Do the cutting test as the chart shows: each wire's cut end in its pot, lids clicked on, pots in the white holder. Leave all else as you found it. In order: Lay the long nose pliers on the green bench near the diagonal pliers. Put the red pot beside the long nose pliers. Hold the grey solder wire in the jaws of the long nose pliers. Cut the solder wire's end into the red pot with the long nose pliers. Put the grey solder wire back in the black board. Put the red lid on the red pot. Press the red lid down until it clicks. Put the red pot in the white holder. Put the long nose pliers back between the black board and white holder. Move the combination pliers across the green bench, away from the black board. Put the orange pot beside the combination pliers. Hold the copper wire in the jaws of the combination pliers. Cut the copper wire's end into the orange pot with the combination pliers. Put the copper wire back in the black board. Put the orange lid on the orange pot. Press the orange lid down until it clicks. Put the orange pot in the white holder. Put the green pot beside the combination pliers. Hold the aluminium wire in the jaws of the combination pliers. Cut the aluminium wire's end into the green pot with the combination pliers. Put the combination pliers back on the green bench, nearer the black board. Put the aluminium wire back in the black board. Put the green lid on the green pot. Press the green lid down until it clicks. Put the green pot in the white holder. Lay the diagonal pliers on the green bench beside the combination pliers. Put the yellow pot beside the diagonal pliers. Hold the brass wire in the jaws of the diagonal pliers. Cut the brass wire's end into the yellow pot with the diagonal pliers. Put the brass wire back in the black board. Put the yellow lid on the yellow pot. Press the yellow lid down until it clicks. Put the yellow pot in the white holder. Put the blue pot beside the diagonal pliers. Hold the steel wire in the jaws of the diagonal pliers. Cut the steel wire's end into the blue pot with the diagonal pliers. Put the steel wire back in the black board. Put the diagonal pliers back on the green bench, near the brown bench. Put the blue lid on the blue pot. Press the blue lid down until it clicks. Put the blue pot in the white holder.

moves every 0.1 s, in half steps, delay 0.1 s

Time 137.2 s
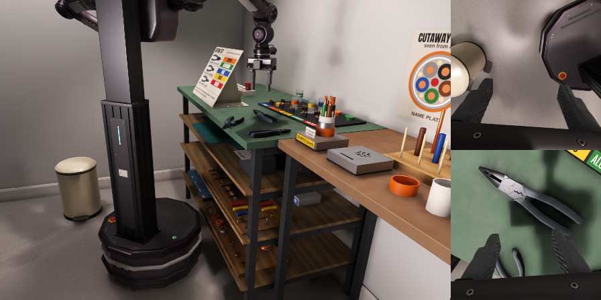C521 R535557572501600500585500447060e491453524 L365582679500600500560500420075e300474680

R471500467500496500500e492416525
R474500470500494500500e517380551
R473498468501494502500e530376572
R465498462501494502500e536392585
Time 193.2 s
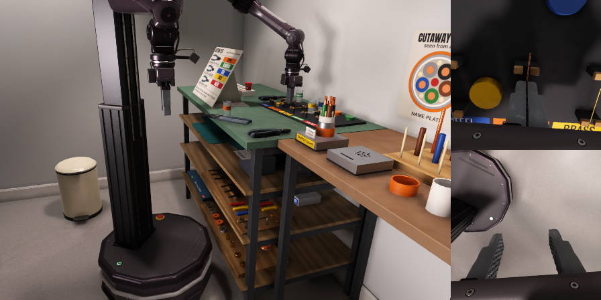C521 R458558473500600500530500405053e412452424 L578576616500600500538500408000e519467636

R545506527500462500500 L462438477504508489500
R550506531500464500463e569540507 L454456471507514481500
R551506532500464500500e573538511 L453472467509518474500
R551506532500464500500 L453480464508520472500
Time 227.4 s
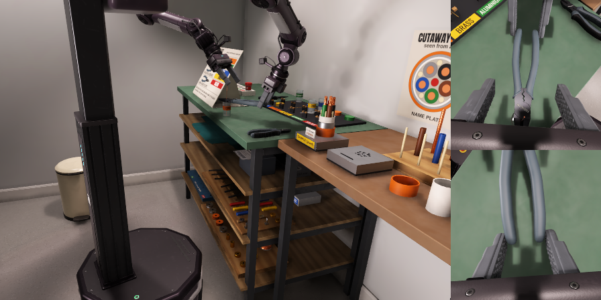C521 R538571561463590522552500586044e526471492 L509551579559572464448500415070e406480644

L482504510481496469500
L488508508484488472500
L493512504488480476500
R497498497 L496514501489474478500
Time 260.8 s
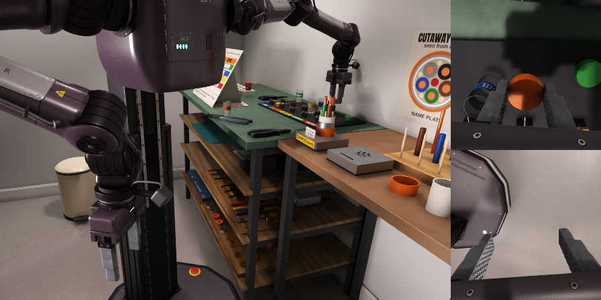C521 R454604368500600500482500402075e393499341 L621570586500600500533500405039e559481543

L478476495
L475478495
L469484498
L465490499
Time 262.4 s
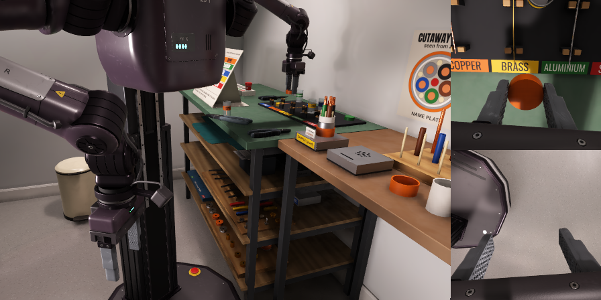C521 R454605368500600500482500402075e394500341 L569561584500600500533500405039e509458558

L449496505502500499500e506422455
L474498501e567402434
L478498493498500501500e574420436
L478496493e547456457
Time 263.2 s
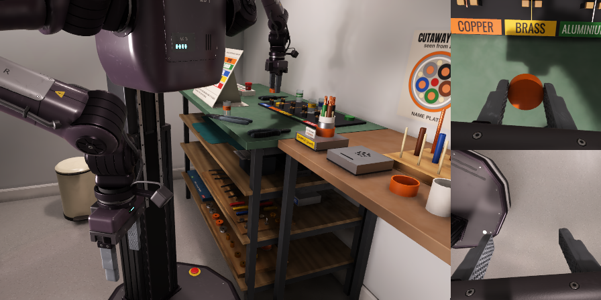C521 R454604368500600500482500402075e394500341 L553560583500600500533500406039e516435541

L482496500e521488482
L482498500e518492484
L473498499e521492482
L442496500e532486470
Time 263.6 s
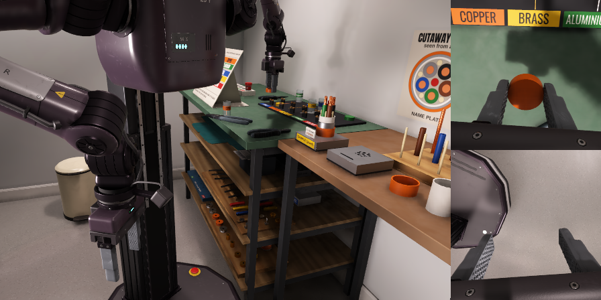C521 R454605368500600500482500402075e394500341 L549560583500600500533500405039e520433537

L409494499e535486467
L395492498e524492476
L392492498e525500486
L392494498498500501500e536510496
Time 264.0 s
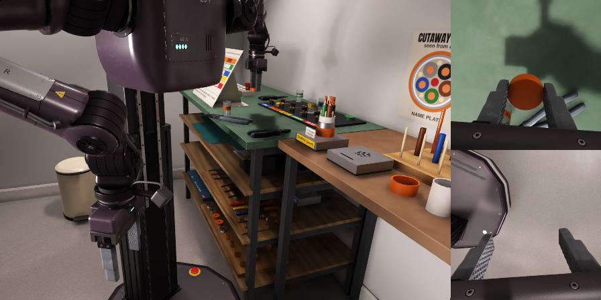C521 R454605368500600500482500402075e394500341 L530558583501600501533500405039e527430531

L398494498e541522507
L415494499e537526513
L435496501e530528516
L463498500e518518511
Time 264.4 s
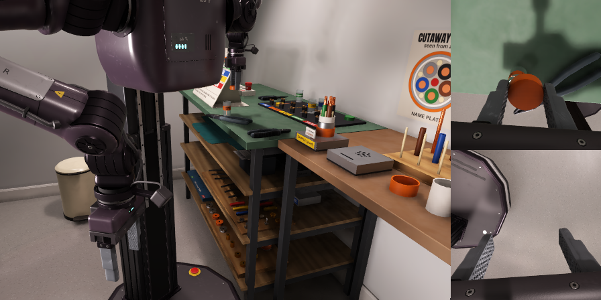C521 R454605368500600500482500402075e394500341 L509557582500600500533500406039e535434532

L487498500e505506503
hold
hold
hold
hold
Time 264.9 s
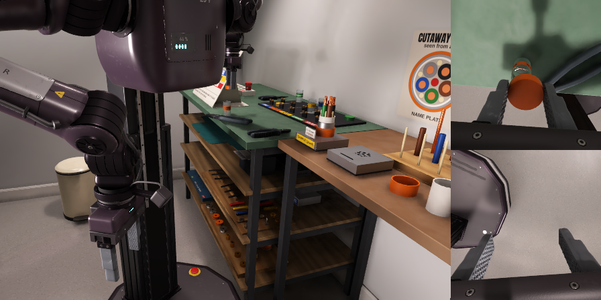C521 R454605368500600500482500402075e394500341 L507557582500600500533500405039e537436533

L500502500
hold
L500502500
hold
L498500501
hold
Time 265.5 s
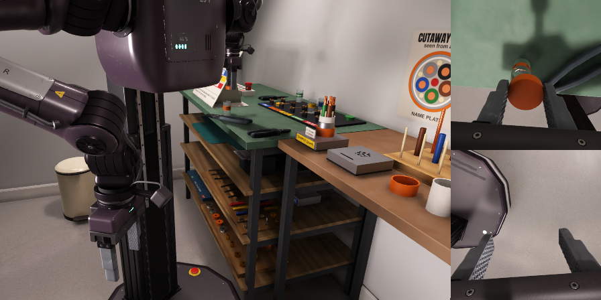C521 R454605368500600500482500402075e394500341 L507557582500600500533500405039e537436534

L493514501
L483538502
L480548504502500499500
L484544506e479518531
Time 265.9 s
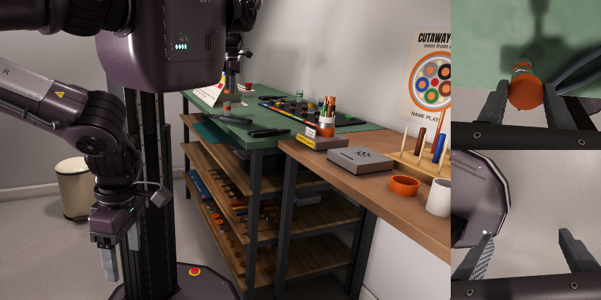C521 R454605368500600500482500402075e394500341 L505563582500600500533500405039e536439537

L491534502e466504522
L496528498e466498516
L497522497e472500514
L498516501e477500510
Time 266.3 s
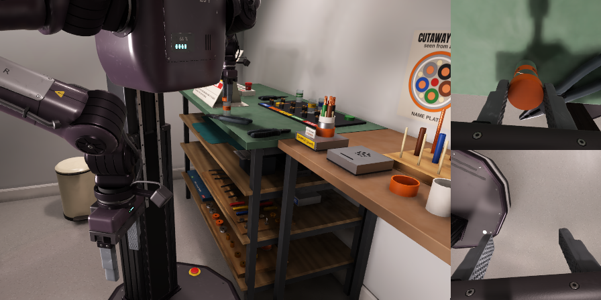C521 R454604368500600500482500402075e394500341 L503570583500600500533500405039e530441542

L498514501e478502508
L499516498e482504510
L500516500e487504509
hold
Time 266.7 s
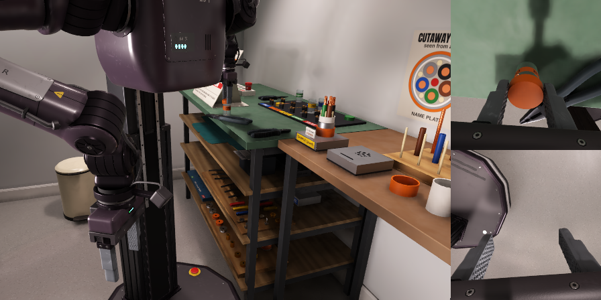C521 R454605368500600500482500402075e394500341 L503572583501600501533501406039e525440544

hold
hold
hold
L502506499499500498510
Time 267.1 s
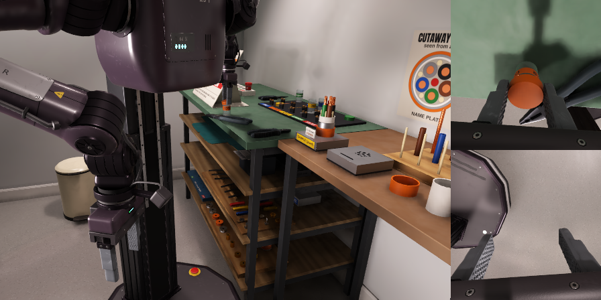C521 R454605368500600500482500402075e394500341 L503573583500600501533501406039e524441544

L502506499499500498509
hold
hold
hold
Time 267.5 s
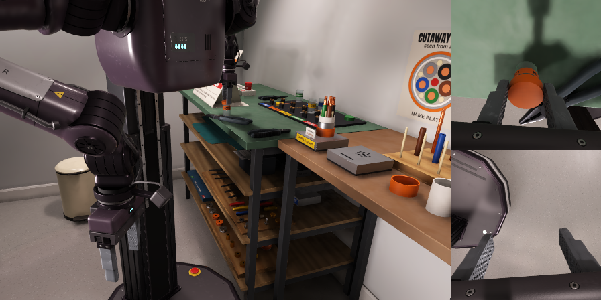C521 R454605368500600500482500402075e394500341 L503573583500600500533500406040e524441544

hold
L500492503
L498482501
L500478500
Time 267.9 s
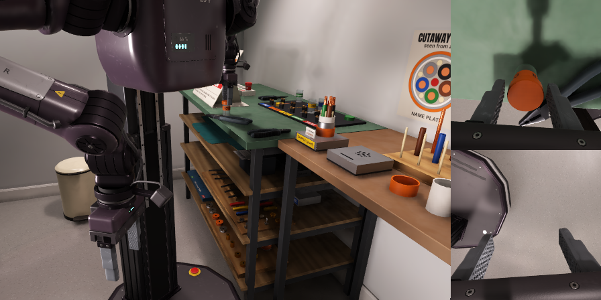C521 R454604368500600500482500402075e394500341 L503573583500600500533500406048e524441545

L500476500e511490485
L497482500e514494488
L499492498e507498496
hold
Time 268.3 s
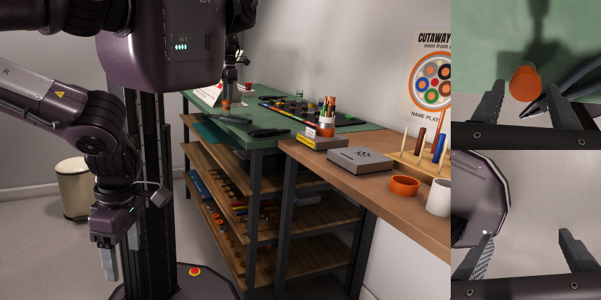C521 R454605368500600500482500402075e393500341 L503569583500600500533500405048e526439542

L498500501
hold
hold
L500500500500500500464
hold
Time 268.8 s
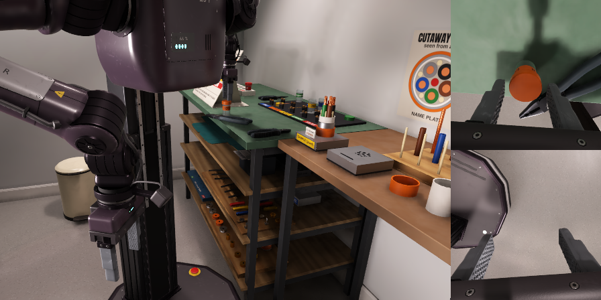C521 R454605368500600500482500402075e394500341 L503569583500600500533500406048e526439542

hold
hold
hold
hold
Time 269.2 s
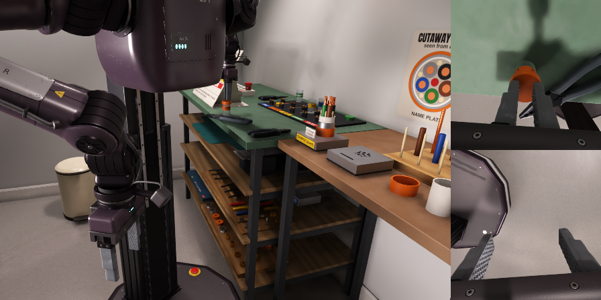C521 R454605368500600500482500402075e394500341 L503569583500600500533500406012e526439542

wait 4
L497500500
L497504500
L498510501
L498514501
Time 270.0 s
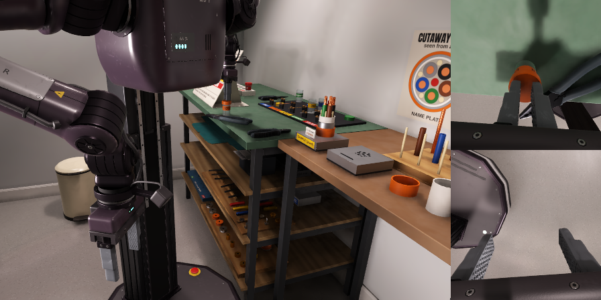C521 R454605368500600500482500402075e394500341 L503570583500600500533500406012e526439542

L500516500
L499518498
L500522500e491510511
L500524500e486508512
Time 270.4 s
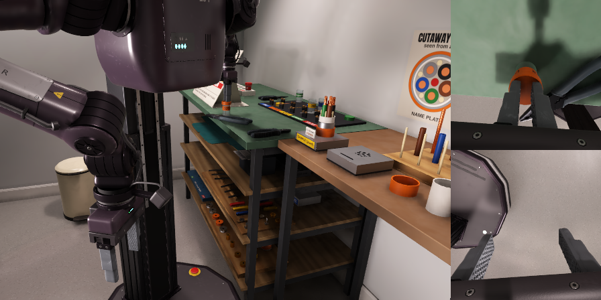C521 R454605368500600500482500402075e394500341 L503571583500600501533501406012e526440543

L500526500e489510512
L500528500
hold
hold
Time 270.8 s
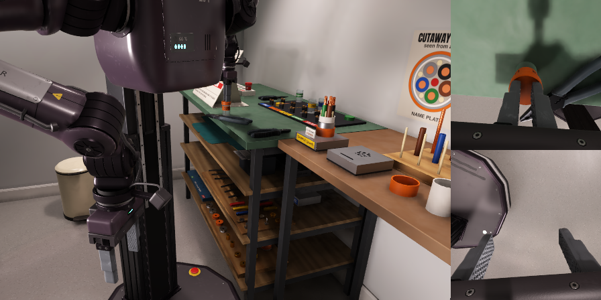C521 R454605367500600500482500402075e394500341 L503571583501600501533501406012e524440544

L502508499e516506500
L502492499e528500489
L502488499e521498490
hold
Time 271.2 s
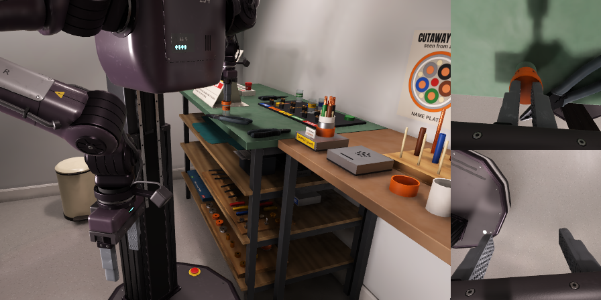C521 R454604368500600500482500402075e394500341 L503570583500600500533500406012e526440543

L499496498
hold
hold
hold
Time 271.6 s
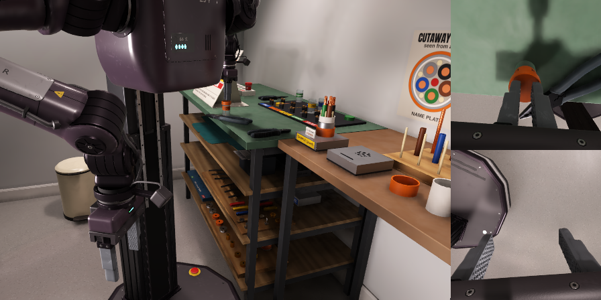C521 R454604368500600500482500402075e394500341 L503569583500600500533500406012e527439542

L500500500500500500540
hold
hold
hold
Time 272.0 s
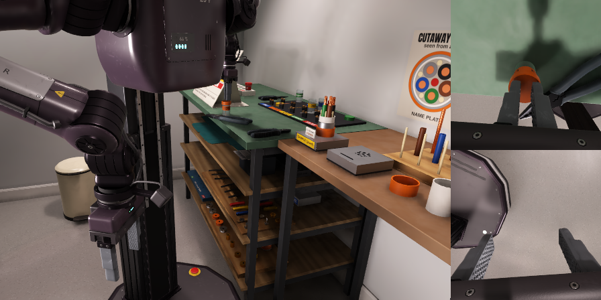C521 R454604368500600500482500402075e394500341 L503569583500600500533500406014e527439542

hold
hold
hold
hold
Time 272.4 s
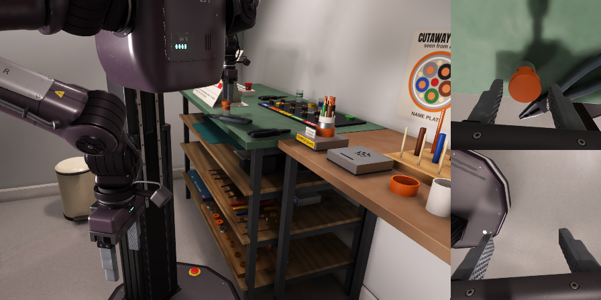C521 R454605368500600500482500402075e394500341 L503569583500600500533500406052e527439542

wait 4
L498504501
L498512501
L497518500
L499518498e488508510
L500514500e485502507
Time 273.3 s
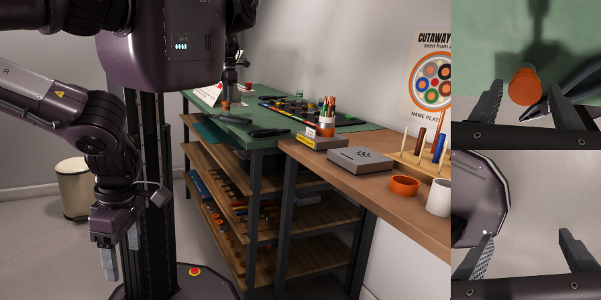C521 R454605368500600500482500402075e394500341 L503572583500600500533500406052e527441543

hold
hold
hold
L498500501500500500460
L498500501500500500460
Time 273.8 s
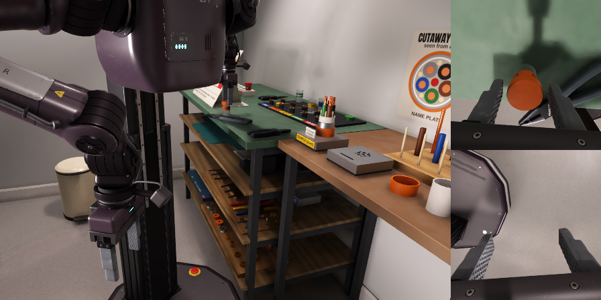C521 R454605368500600500482500402075e394500341 L503573583500600500533500406052e525441544

L499500498500500500460
hold
hold
L498498501500500500460
L498500501500500500490
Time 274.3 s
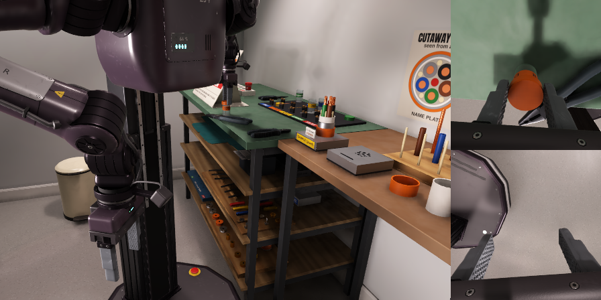C521 R454605368500600500482500402075e394500341 L503574583500600500533500406039e525441544

L498500501500500500490
L500500500500500500490
hold
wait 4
L498476501
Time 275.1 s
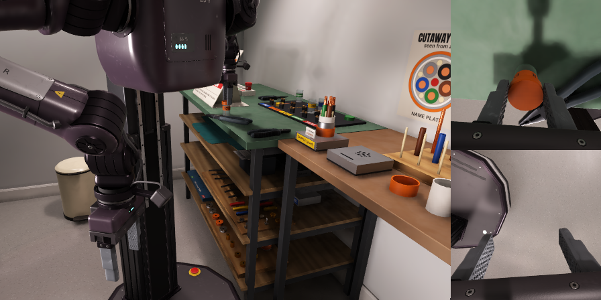C521 R454605368500600500482500402075e394500341 L503574583500600500533500406039e525441544

L498452501e515476471
L499436498e534476463
L500432497e543482461
L500438500e539490466
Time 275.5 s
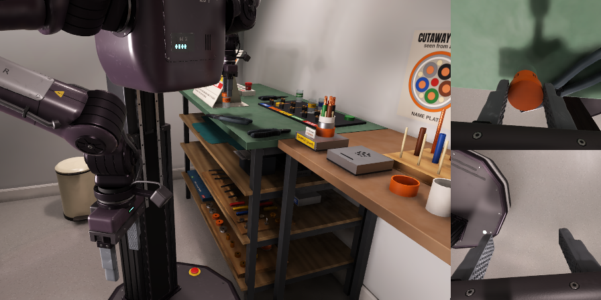C521 R454604368500600500482500402075e394500341 L503563583500600501533501406039e529437539

L497452500e532496475
L497474500e516498488
Le503500497
L498500501
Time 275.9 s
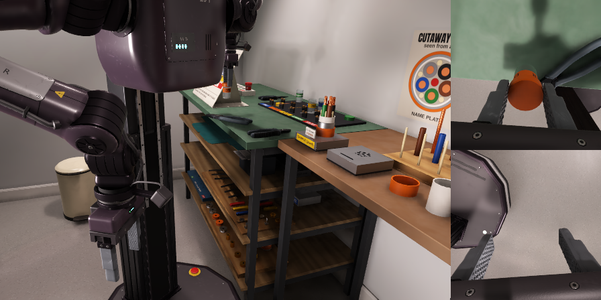C521 R454605368500600500482500402075e394500341 L503554583500600500533500406039e536435533

hold
hold
R500492500e498490501 L498492501e500492500
R498476501e498474501 L498476501e500476500
R498460501e498460501 L498460501e500462500
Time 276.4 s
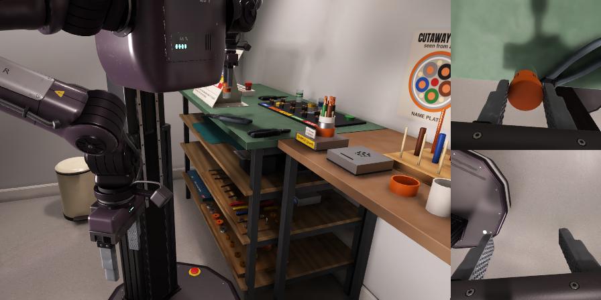C521 R454604368500600500482500402075e393499341 L503554583500600500533500406039e536435533

R498450501e498454501 L497450500e500454497
R498448501e498452501 L499448498e500452494
R500452500e498454501 L499454498e500456497
R499458498e500458500 L500458500e498460501
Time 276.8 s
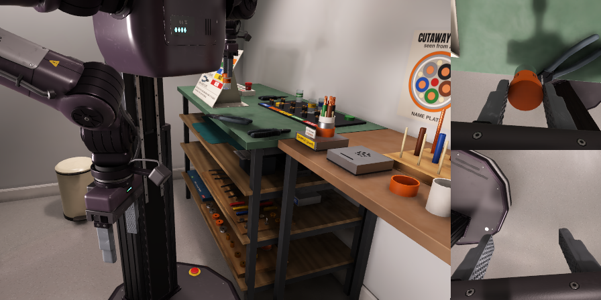C521 R454593368500600500482500402075e393489342 L503543583500600500533500406039e536425532

R497460500e500458500 L498458501e498460501
R500460500e500460500 L498460501e498460501
R500468500e502464499 L498468501e500464506
R498484501e504476499 L498484501e499478508
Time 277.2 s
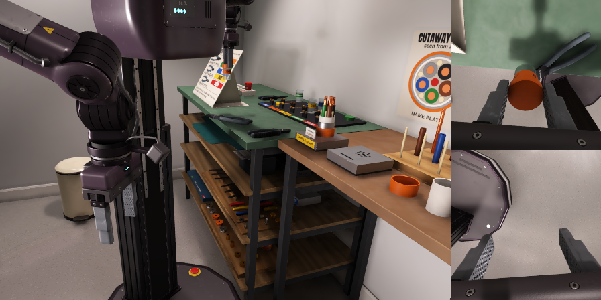C521 R454584368500600500482500402075e393480342 L503534583500600500533500406039e536416532

hold
hold
hold
R499498498
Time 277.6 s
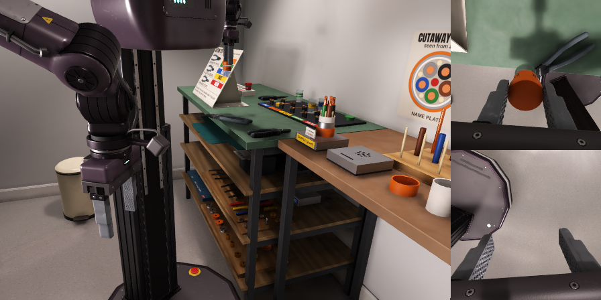C521 R454582368500600500482500402075e394477341 L503532583500600500533500406039e536413534

hold
B498501500
B493504500
B487508500
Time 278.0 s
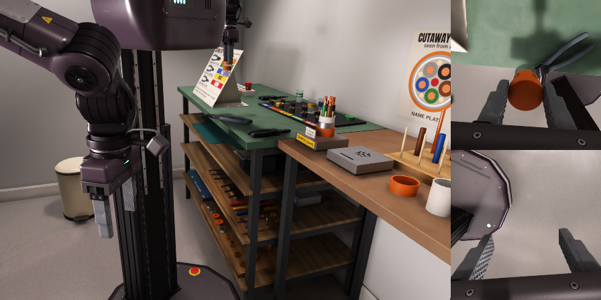C521 R454582368500600500482500402075e393477342 L503532583500600500533500406039e536413534

B481512499
B474515499
B468519499
B463522500
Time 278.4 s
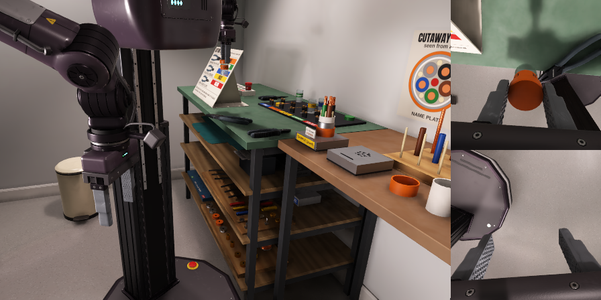C521 R450582379500600500481500402075e390477351 L500532593500600500533500405039e533413543

B459525499
B455527499
B451530499
L498500501 B448532499
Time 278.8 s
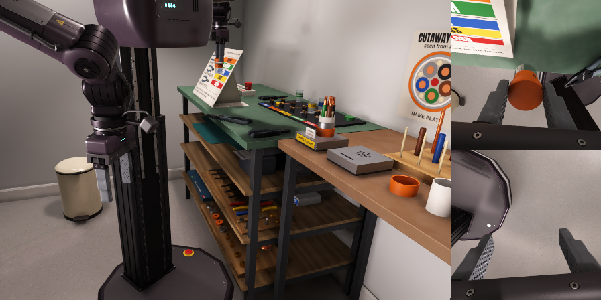C521 R443582400500600500481500402075e383477371 L493532614500600500532500405039e526413562

B445533499
B442534499
B440536499
B440536498
